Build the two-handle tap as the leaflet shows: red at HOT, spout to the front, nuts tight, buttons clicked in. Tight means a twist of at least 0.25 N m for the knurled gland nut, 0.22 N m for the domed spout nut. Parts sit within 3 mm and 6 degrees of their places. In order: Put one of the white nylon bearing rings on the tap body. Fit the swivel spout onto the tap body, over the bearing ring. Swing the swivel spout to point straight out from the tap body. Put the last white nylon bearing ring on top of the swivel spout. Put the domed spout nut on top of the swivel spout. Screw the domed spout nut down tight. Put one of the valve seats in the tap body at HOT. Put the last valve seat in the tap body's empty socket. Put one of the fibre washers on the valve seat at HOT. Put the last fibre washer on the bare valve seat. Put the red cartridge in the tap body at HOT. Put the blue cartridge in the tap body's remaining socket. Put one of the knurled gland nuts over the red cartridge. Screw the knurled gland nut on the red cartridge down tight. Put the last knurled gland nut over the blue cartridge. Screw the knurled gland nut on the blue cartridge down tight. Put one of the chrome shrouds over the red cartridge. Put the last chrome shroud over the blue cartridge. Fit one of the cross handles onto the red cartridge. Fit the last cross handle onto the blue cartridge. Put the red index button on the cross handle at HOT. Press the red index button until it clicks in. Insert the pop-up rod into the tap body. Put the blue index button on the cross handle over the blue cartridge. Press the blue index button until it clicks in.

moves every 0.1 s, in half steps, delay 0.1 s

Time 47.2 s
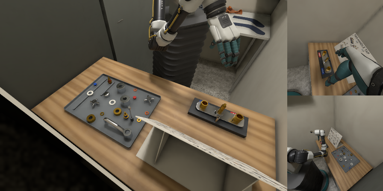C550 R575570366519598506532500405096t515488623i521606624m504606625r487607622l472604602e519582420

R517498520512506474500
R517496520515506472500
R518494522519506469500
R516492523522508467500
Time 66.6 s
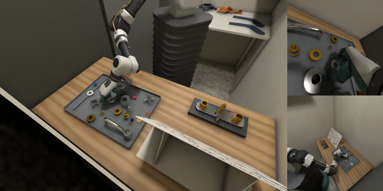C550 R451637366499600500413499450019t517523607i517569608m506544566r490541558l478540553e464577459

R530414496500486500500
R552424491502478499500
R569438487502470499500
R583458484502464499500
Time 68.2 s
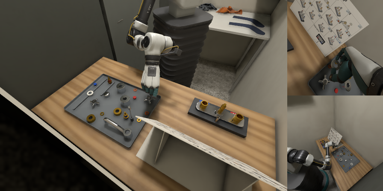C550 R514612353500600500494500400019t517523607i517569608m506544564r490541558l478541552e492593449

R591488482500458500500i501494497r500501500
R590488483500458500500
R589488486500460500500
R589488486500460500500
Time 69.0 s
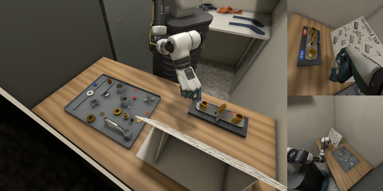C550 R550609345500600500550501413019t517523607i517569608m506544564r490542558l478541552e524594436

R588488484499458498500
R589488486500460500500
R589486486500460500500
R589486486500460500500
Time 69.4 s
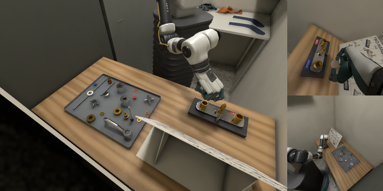C550 R566607342500600500570501429019t517523607i517569608m506544564r490542558l478541552e534590430

R589488486499460498500
R582506486500462500500
R574530488500466500500
R549542493500478500500
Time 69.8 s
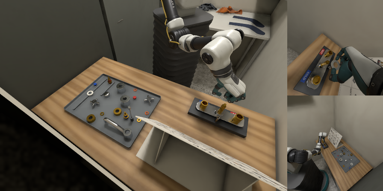C550 R585609338499600501588501453019t517523607i517569608m506544564r490542558l478541552e547580422

R524538498499490498500
R506524501
R500514503
R500506503
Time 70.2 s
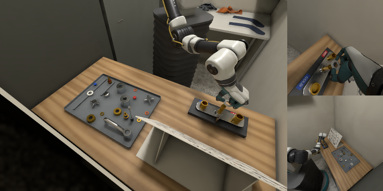C550 R588615338500600501590500457019t517523607i517569608m506544564r490542558l478541552e548579422

hold
hold
hold
hold
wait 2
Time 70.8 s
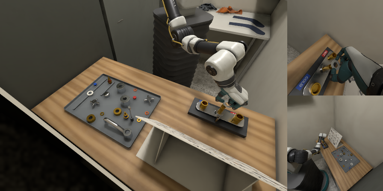C550 R588616338500600500590500457019t517523607i517569608m506544564r490542558l478541552e548580422

hold
hold
R501496504
hold
hold
R501496504
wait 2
R501498504
R501500507
R498502510
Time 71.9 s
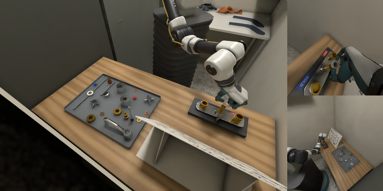C550 R588616338500600500590500457019t517523607i517569608m506544564r490542558l478541552e548580422

R497504513
R498506510
R501506507
R501506504
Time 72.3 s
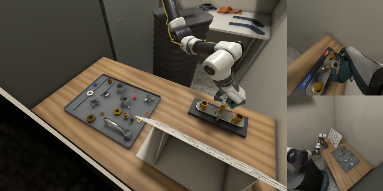C550 R587618340500600500590500457019t517523607i517569608m506544564r490542558l478541552e548582424

R501508504
R500510503
R501510502
R501508502
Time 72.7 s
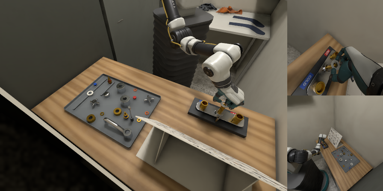C550 R587620340500600500590500457019t517523607i517569608m506544564r490542558l478541552e547582424

R501508502
R501508504
R500508503
R500508503
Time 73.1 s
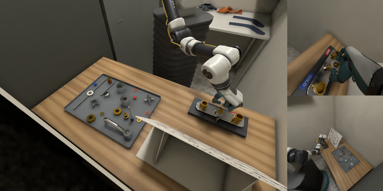C550 R587622340500600500590500457019t517523607i517569608m506544564r490542558l478541552e547582425

hold
hold
hold
E497500
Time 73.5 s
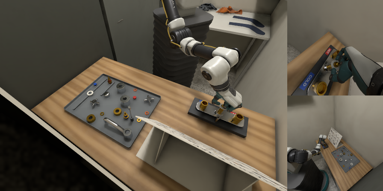C550 R587624340500600500590500457019t517523607i517569608m506544564r490542558l478541552e547583425

E480500
E452500
E418500
E387500
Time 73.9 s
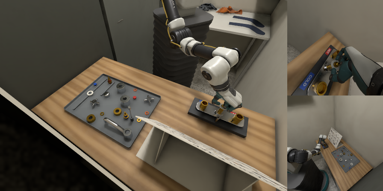C550 R587624340500600500590500457019t517523607i517569608m506544564r490542558l478541552e547583425

E364500
E352500
E351500
E362500
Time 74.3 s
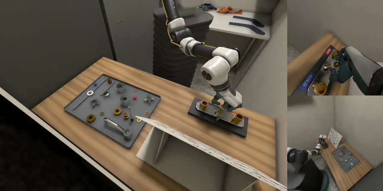C550 R587624340500600500590500457019t517523607i517569608m506544564r490542558l478541552e547583425

E383500
E414500
hold
hold
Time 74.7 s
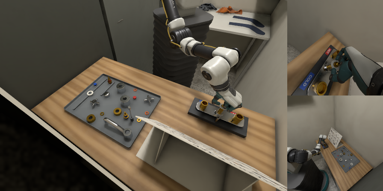C550 R587624340500600500590500457019t517523607i517570608m506544564r490542558l478541552e547583425

hold
hold
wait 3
Rt500501500i500496498
Rt500501500i500499500
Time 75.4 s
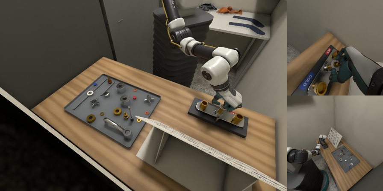C550 R587624340500600500590500457019t517523607i517570608m506544564r490542558l478541552e547583425

R501496504t500499500i500501500
Rt500496500i500504500
Rt499494500i500506500m500500501
Rt499494500i499507500m500499505r500500503l500500502
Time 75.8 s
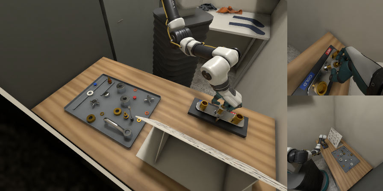C550 R587624340500600500590500457021t516522607i517571608m506544564r490542558l478541552e547583425

Ri499504500m500500506r500500504l501497503
Rt500499500m500500506r500499504l501498505
Rm500500503r499500503l500500503
Rm500500504l500500503
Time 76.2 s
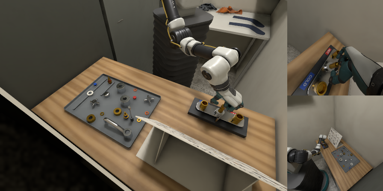C550 R587623340500600500590500457029t516516607i516577608m506544569r490542561l479539555e547583425

R501494504m500500504r500500502
R501476504m500500505l500500502
R494460502500502500500m499500505
R471454497500512500500m500500502r500499501
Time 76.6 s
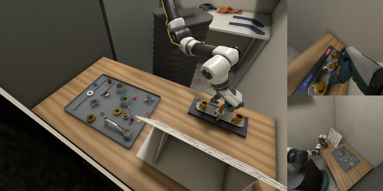C550 R587622340500600501590500457029t516516607i516577608m506544574r490542564l478539558e547582425

R442462493500524500500m500500499l501500501
R418478491500534500500r500499501
R409490488500538500500m500500499r500499501
R409496489500538500500
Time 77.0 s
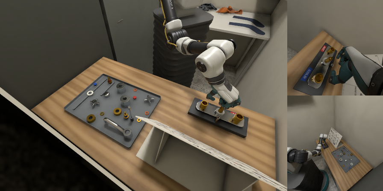C550 R577615339500600500583500444029t516516607i516577608m506543574r490541565l479539560e541585425

R418496491500534500500
R438496492498528501500
R458498496498518501500
R481498500500508500500
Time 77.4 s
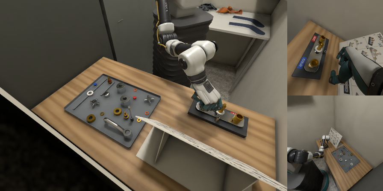C550 R559615336501600500566499425029t516516607i516577608m506543574r490540566l479539560e529589428

hold
R501496502
hold
hold
Rt501499501i500502502m500500501
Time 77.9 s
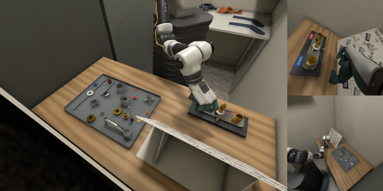C550 R557615336501600500565500424029t516516607i516577608m506543574r490540566l479539560e529589428

Rt502495509i500508511m499501514
Rt501486516i502519517m498514535
Rt499477515i506523513m499545547
Rt498478507i507515505m501554534
Ri506507500m502542514
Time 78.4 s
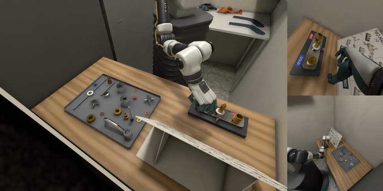C550 R557615336501600500565500424061t517502623i518598625m504558611r490540566l479539560e529589428

Rt499494498i503503499m502525501
hold
hold
Rt500499500m500502500
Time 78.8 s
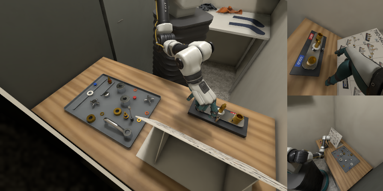C550 R557615336501600500565500424096t515488623i524603625m507605625r490540566l479539560e529589428

hold
hold
hold
R499476503500502500500t500503501i500500499m500497500
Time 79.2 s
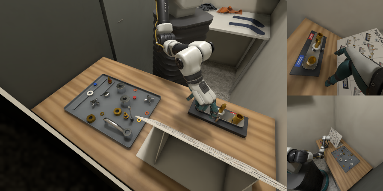C550 R558615336501600500565500424096t515487623i524602626m507607625r490540566l479539560e529589428

R493454505500506500500t500512501i500490500m500487500
R468436507499516503500
R443438512499526503500t500513500i500493499m500488500
R422456515501534502500t500512500i500492499m500488500
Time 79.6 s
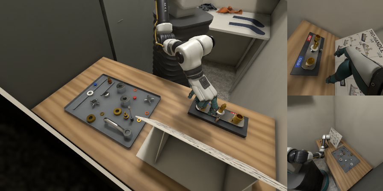C550 R555608336500600500561500421082t515497624i524593626m507596625r490540566l479539560e527588427

R414478515501538502500t500513500i500490499m500488500
R410494515501540502500t500513500i500489500m500488500
R409496513501542502500t500511500i500488500m500488500
R409496507501542502500t500510500i500488500m500488500
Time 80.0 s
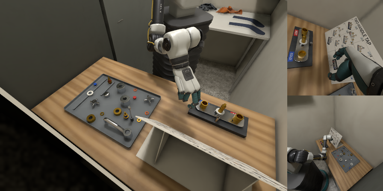C550 R538603338499600500538500408055t515512624i524582625m507582625r490540566l479539560e515590430

R407496501499542504500t500508500i500495500m500495500
R405496495499540504500t500502500i500495500m500496500
R406496491499540503500t500502500
R402496481501540502500i500498500l500500499
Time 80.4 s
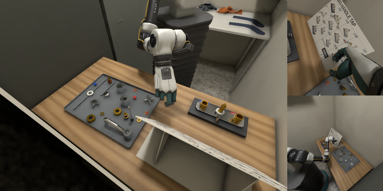C550 R516602338497600501507501400034t515522624i524571625m507571625r490540566l479539560e498588433

R400498476501542502500t500507499i500497499m500496499r500500498l500500498
R398496470499540503500t500502500i500499500m500499500r500500501l500500499
R399496466499540504500i500501500r500500501l500500501
R395498461499542504500m500502501l500500501
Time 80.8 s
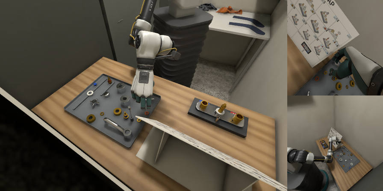C550 R495603333497600502478501402028t515526624i524569625m507568625r490540565l479539559e490582430

R397506460499542503500i500501500
R405530464499538503500t500499500
R421556468499532503500
R448582478499520503500
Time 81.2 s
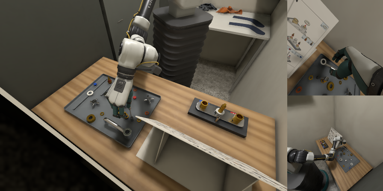C550 R475607325496600503452501412031t515524624i524570625m507570626r490540566l479539560e491577423

R473592490499510503500
R494578500
R501548502
R505524502
